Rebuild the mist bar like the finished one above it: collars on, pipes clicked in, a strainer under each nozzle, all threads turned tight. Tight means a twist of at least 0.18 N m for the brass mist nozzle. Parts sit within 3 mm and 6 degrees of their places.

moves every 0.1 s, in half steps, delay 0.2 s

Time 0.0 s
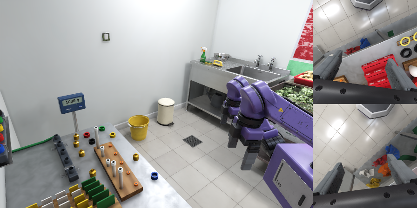C526 R588621436500600500504500400094e637602494 L570603367500600500504500400094e637589337

hold
R500498500 L500498500
R500492500e500492500 L500492500e500492500
R500482500e500482500 L500482500e500482500
R500470500e500470500 L500470500e500468500
R500460500e500460500 L500460500e500458500
R500450500e500452500 L500450500e500452500
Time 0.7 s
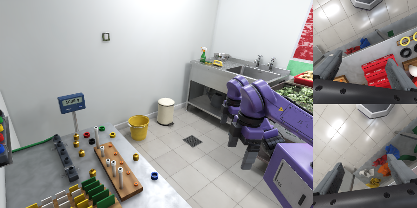C526 R588619436500600500504500400094e637601494 L570601367500600500504500400094e636588337

R500442500e502444498 L500442500e496450502
R502434500e504440494 L500434500e490452506
R502438498e504442496 L500438500e492452504
R502444498e502446498 L500444500e496450502
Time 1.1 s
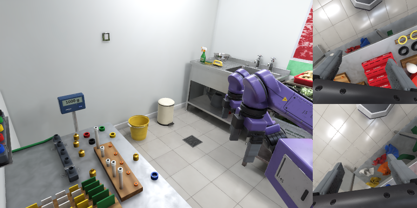C526 R588611436500600500504500400094e637593494 L570593367500600500504500400094e636580337

R500450500e500448500 L500448500e500448500
R500448500e500448500 L500448500e500448500
R500446500e500448500 L500446500e500448500
R500448500e500448500 L502448500e502446500
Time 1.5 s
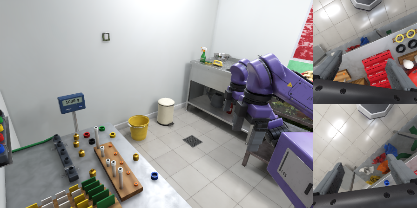C526 R588601436500600500504500400094e637583493 L570583367500600500504500400094e635571337

R500448500e500448500 L500446500e500448500
R500450500e500448502 L500448500e502446500
R500446500e500448500 L500446500e500446500
R500448500e500448502 L500448500e502446498
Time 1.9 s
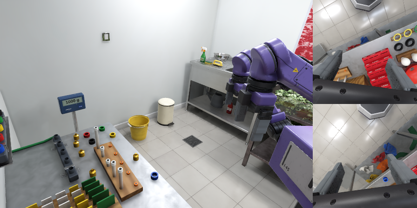C526 R588592436500600500504500400094e637574493 L570574367500600500504500400094e635562337

R500446500e500448500 L500446500e500448500
R500446500e500446500 L500446500e498448500
R500448500e500448500 L500448498e500448500
R500446500e500448500 L500446500e500448500
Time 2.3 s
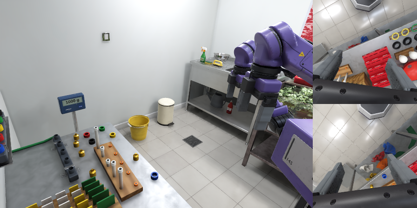C526 R588583436500600500504500400094e637565493 L570565367500600500504500400094e635553337

R500446500e500448500 L500446500e500448500
R500446500e500446500 L500446500e500448500
R500448500e500448500 L500448500e500448500
R500450500e500448500 L500448500e502448500
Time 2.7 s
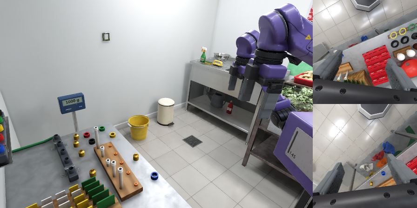C526 R588573436500600500504500400094e637555493 L570555367500600500504500400094e635544337

R500448500e500448500 L500448500e500448500
R500448500e500448500 L500448500e500448500
R502450500e500450502 L500450500e502446498
R502450500e500448502 L500448500e502446498
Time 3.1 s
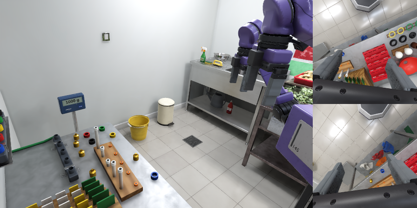C526 R588565436500600500504500400094e637546493 L570546367500600500504500400094e635535337

R500450500e500448502 L502448500e502444498
R500450498e498450502 L502452498e504444498
R500458498e496454504 L500460498e510444496
R500468498e496466506 L500468498e508454496
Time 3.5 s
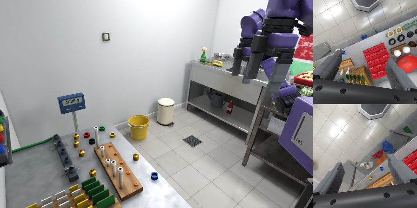C526 R588556436500600500504500400094e637537493 L570538367500600500504500400094e635526337

R500480500e498478504 L500480500e504470498
hold
hold
L500498500
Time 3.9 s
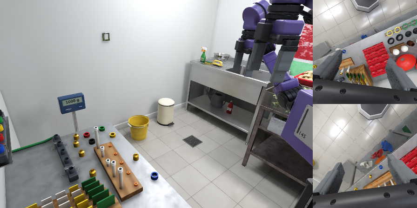C526 R588550436500600500504500400094e637531494 L570531367500600500504500400094e637517337

hold
hold
hold
B500500499
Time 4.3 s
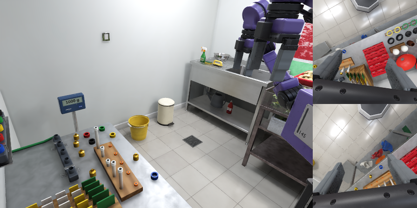C526 R588549436500600500504500400094e637530494 L570531367500600500504500400094e637517337

B501500493
B502500483
B503500470
R500500504 L498500504 B504500459
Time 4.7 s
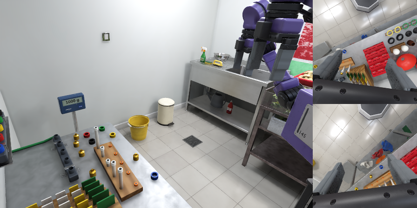C526 R589549437500600500503500400094e637530494 L569531368500600500503500400094e636517337

L500500506 B506500449
B507500441
B507500433
L500500502 B508499426
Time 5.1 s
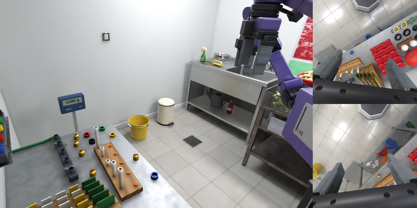C526 R593549448500600500491500400094e647530499 L566531382500600500491500400094e629517342

R504498500 B509499421
R504498502 B509499418
B509499417
B509499416
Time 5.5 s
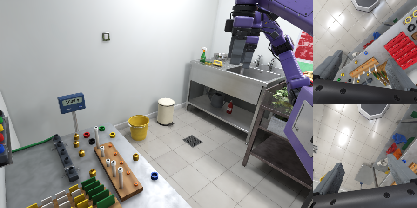C526 R604549466500600500470500405094e667530504 L563531408500600500470500405094e617517355

B509499417
B509499420
B509499425
B508499431
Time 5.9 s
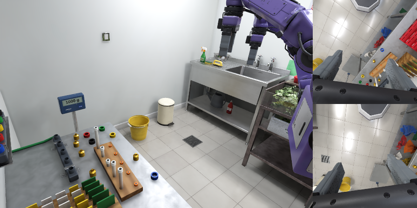C526 R621549483500600500448500415094e691530505 L567531436500600500448500415094e607517372

B507500439
B506500447
L500498496 B505500457
R498500496 B503500466
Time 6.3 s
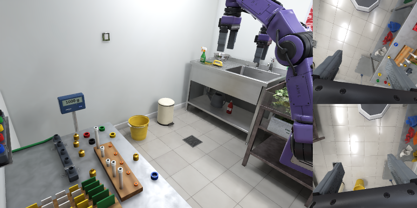C526 R637549494500600500433500426094e711530502 L575531458500600500433500426094e602517388

L498498496 B502500478
B501500489
R496500498 L496500496 B503500498
B508500501
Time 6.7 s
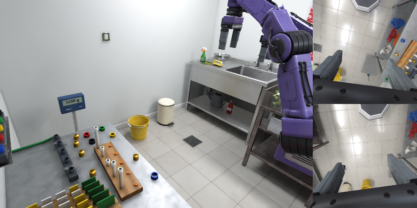C526 R645549497500600500426500432094e721530498 L581531467500600500426500432094e601517396

B515500501
L496502504 B522500500
B529500500
B536500501
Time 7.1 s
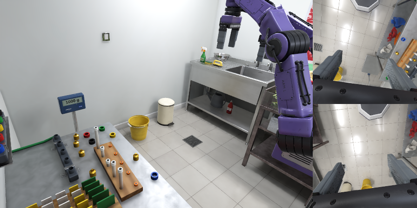C526 R642549499499600500426500432094e719530500 L578531469500600500426500432094e599517398

B542500501
B548500500
B554500500
R498500502 B559500500
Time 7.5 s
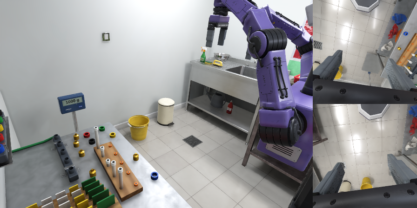C526 R632549511500600500426500432094e709530511 L568531481500600500426500432094e589517409

B563500500
B566500500
B570500500
B573500500
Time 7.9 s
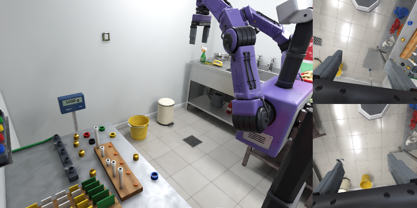C526 R615549529500600500426500432094e693530528 L551531499500600500426500432094e573517426

B575500500
B576500500
B577500500
B578500500
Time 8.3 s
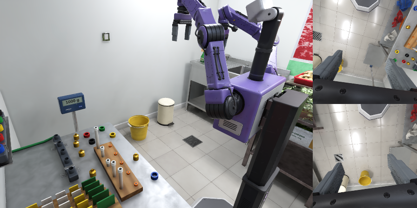C526 R595549551500600500426500432094e673530549 L530531521500600500426500432094e553517448

B577500500
B576500500
B574500500
B571500500
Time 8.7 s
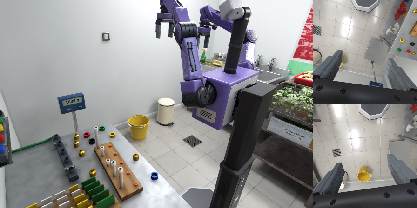C526 R573549575500600500426500432094e652530573 L509531544500600500426500432094e532517471

B568500500
B564500500
B560500500
B555500500
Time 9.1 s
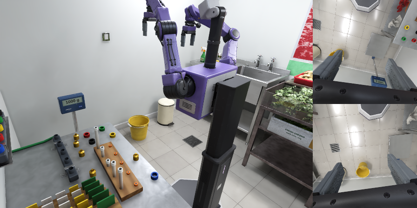C526 R553549596500600500426500432094e632530595 L489531566500600500426500432094e512517493

B550500500
B544500500
B538500500
B531500500
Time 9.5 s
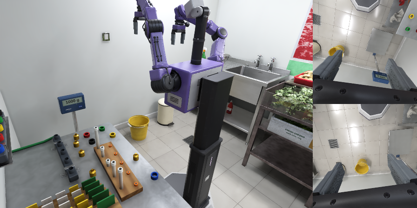C526 R538549613500600500426500432094e616530612 L474531582500600500426500432094e496517510

B524500500
B518500499
B511500499
B504500500
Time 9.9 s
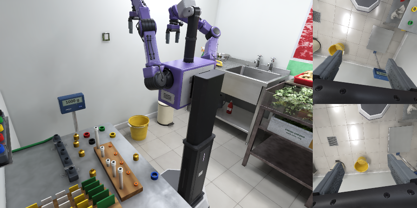C526 R530549622500600500426500432094e607530621 L465531591500600500426500432094e487517520

B500500504
B500500509
B500500514
B500500520
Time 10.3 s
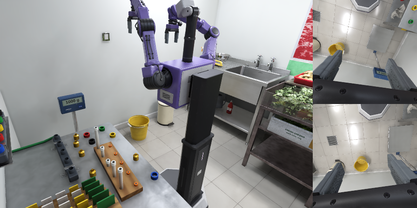C526 R529549623500600500427500432094e605530624 L464531592500600500427500432094e485517522

B500500526
R496500500 B500500532
B500500536
L500498496 B500500541
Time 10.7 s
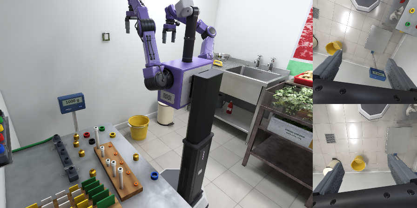C526 R523549621500600500431500428094e599530626 L460531586500600500431500428094e485517518

B500500546
L498500498 B500500552
B500500556
B500500561
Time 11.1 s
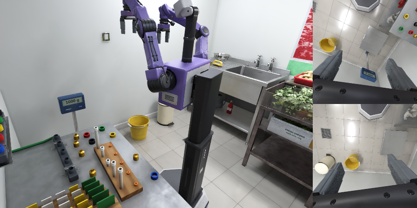C526 R511549616500600500440500420094e587530630 L453531574500600500440500420094e486517510

B500500564
B500500569
R500500498 B500500572
L500500498 B500500576
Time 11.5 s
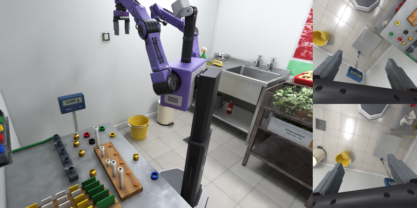C526 R494549607500600500455500411094e568530634 L445531555500600500455500411094e489517498

B500500578
B500500581
R500498498 B500500584
B500500586
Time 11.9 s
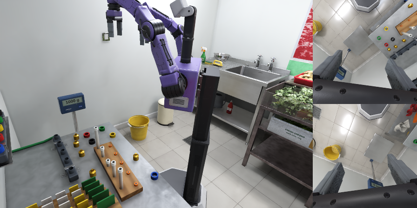C526 R477549591500600500476500403094e543530634 L440531530500600500476500403094e495517484

B500500588
B500500589
L502500498 B500500591
B500500592
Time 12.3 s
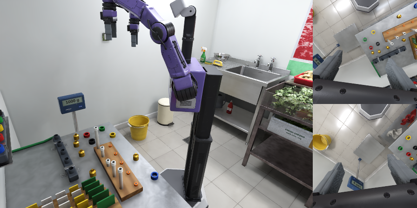C526 R462549569500600500500500400094e516530627 L441531501500600500500500400094e505517470

B500500592
R502500498 B500500592
L502498500 B500500592
B500500591
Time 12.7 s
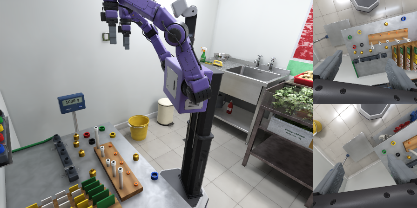C526 R452549543500600500526500403094e490530613 L450531472500600500526500403094e520517459

B500500590
B500500589
B500500587
B500500585
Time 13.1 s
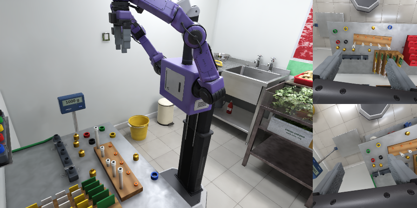C526 R450549516500600500550500413094e468530593 L466531446500600500550500413094e537517452

B500500583
B500500580
B500500577
B500500573
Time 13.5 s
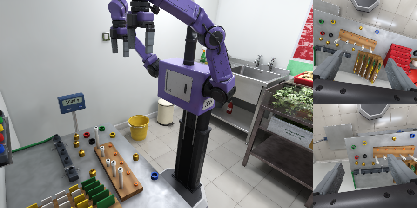C526 R454549491500600500569500428094e453530570 L486531427500600500569500428094e554517449

R500500502 B500500570
B500500566
B500500563
L498500502 B500500558
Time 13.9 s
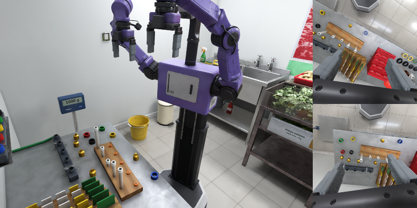C526 R462549470500600500583500444094e445530547 L507531415500600500583500444094e569517450

B500500553
B500500548
R498500502 B500500544
B500500539
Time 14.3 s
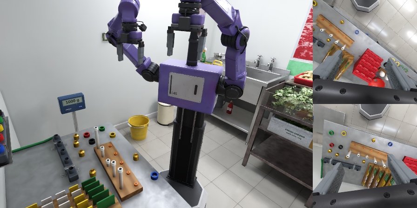C526 R472549456500600500591500458094e442530528 L525531408500600500591500458094e581517454

B500500533
B500500528
B500500522
B500500517
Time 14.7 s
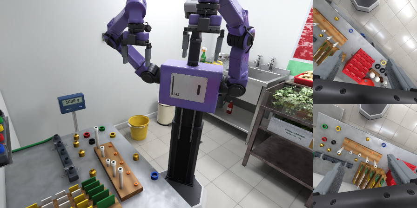C526 R479549447500600500595500468094e441530515 L537531405500600500595500468094e588517457

R498498502 L498500500 B500500511
hold
hold
hold
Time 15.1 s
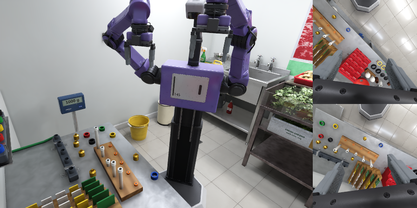C526 R482549444500600500596500472094e442530509 L542531405500600500596500472094e591517459

B500500500
R502506498502500500500
R504520496506502498500e502498498
R508540492510504498500e504498496
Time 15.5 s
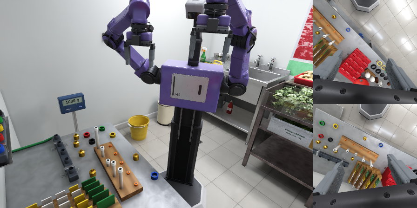C526 R482549444500600500596500472094e442530509 L541531405500600500596500472094e591517459

R510562490516506496500e504496496
R510584488520508494500e506496492
R508604486522510490500e506496492
R504624484522514490500e508496490
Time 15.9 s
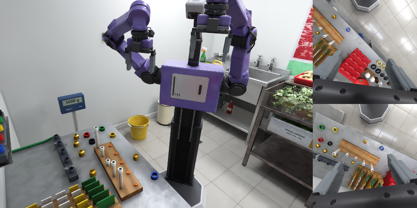C526 R483557443502600506595500470094e442530508 L542531405500600500596500472094e591517459

R498642486520516488500e508496490
R488660490518518488500e510494490
R476672496514520488500e510494490
R460682507510520490500e512494490
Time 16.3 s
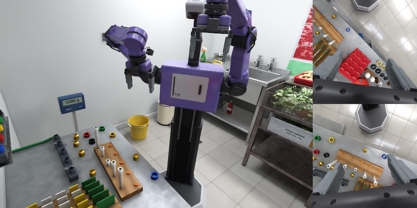C526 R484578440509598519593499462094e444529506 L542531405500600500596500472094e591517459

R444686519504520492500e510494492
R431684535498520496500e510492496
R417676552494518500500e510492498
R409664568490516504500e512490500
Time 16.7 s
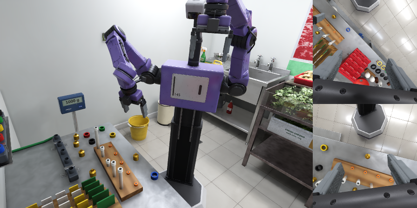C526 R477610441518595524587496451094e446528504 L542531405500600500596500472094e591517459

R404648580486514508500e514490502
R402630590484510510500e514488504
R406608598482508514500e514488504
R412586602482506516500e514488506
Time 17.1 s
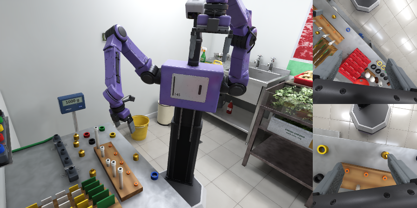C526 R461639453518597517582495443094e447527503 L541531405500600500596500472094e591517459

R422566600484504518500e516486504
R432550593486502518500e514488502
R444536583488500516500e514490500
R455524569490500516500
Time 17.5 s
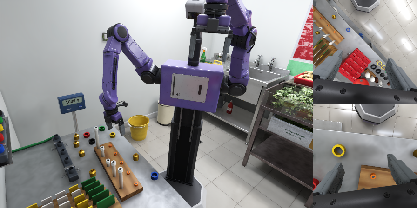C526 R446654470510599507581496441094e449525504 L541531405500600500596500472094e591517459

R467514555492500514500
R477508540494502510500
R487504526
hold
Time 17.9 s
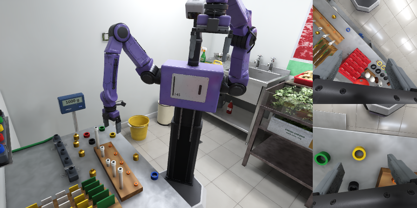C526 R438658482502600501581499441094e451524505 L541531405500600500596500472094e591517459

R498500504500500502500
hold
hold
hold
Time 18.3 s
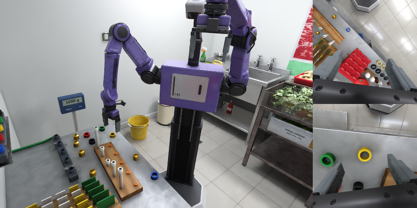C526 R437658484500600500581500441094e451523506 L541531405500600500596500472094e591517459

R502518500500500500462
R502536500
R502536500
R500520498
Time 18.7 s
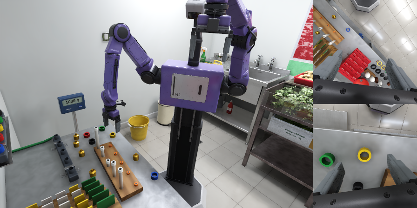C526 R437660484500600500581500441076e451524505 L542531405500600500596500472094e591517459

hold
hold
hold
hold
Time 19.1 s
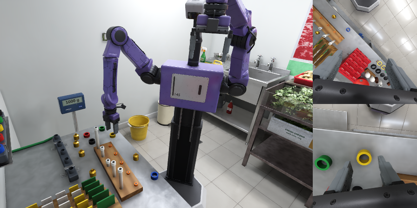C526 R437664484500600500581500441056e449527500 L541531404500600500596500472094e591517459

hold
hold
R500520500
R500540502
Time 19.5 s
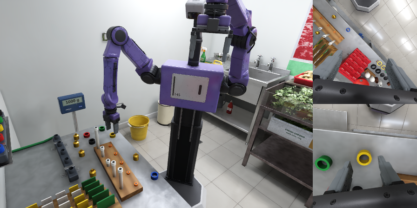C526 R437663484500600500581500441056e449527500 L541531405500600500596500472094e591517459

R500552502
R498546500
R498530498
hold
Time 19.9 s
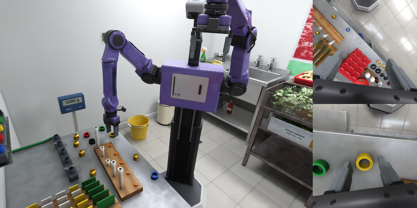C526 R437670484500600500581500441056e446531495 L542531405500600500596500472094e591517459

R502502502500500500500
hold
hold
R500500500500500500476
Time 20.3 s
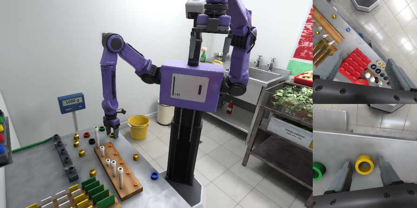C526 R437672484500600500581500441056e445534492 L542531405500600500596500472094e591517459

hold
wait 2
R498496498500500500496
R490474494
R476450486
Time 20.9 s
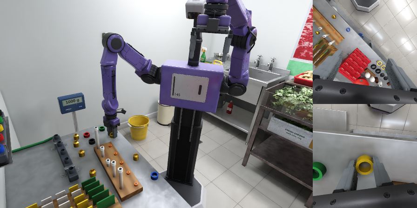C526 R437672484500600500581500441035e445534492 L542531405500600500596500472094e591517459

R447440473
R419446462
R397458448
R389464442
